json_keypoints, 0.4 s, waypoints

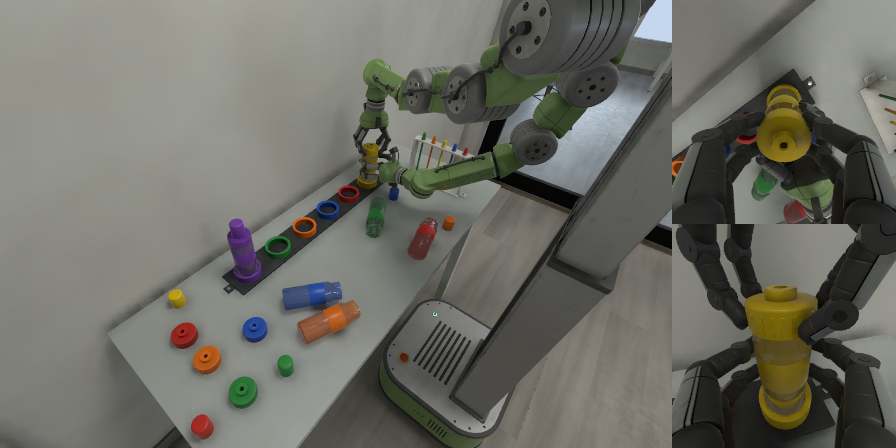R 555 -118 846, 95 -21 -21, -22 -98 0, 48, tips 19 -33 146, 18 32 145, -18 33 145, -18 -34 146. L 556 -118 903, 0 1 -100, -59 -81 -1, 39, tips 20 27 145, 18 -28 145, -18 -28 146, -18 28 146. Base. Camera -3 755 1507, 46 -57 -69, -76 -64 2
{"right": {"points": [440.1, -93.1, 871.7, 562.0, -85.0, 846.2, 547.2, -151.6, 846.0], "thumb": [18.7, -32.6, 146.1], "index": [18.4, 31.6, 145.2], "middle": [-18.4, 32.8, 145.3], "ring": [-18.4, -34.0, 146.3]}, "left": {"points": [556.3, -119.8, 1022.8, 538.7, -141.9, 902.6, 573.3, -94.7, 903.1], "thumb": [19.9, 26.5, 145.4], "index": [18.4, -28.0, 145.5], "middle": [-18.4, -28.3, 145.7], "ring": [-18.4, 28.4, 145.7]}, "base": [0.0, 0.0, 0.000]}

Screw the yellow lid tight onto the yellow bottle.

{"right": {"points": [438.5, -95.8, 871.8, 560.4, -82.5, 846.5, 546.8, -153.2, 846.2], "thumb": [18.7, -35.1, 146.2], "index": [18.4, 32.9, 145.3], "middle": [-18.4, 34.2, 145.4], "ring": [-18.4, -36.3, 146.9]}, "left": {"points": [556.4, -119.3, 1024.6, 537.7, -143.2, 904.4, 574.3, -92.8, 904.8], "thumb": [20.0, 28.9, 145.0], "index": [18.4, -29.3, 145.6], "middle": [-18.4, -29.5, 146.0], "ring": [-18.4, 30.7, 145.6]}, "base": [0.0, -0.1, 0.000]}
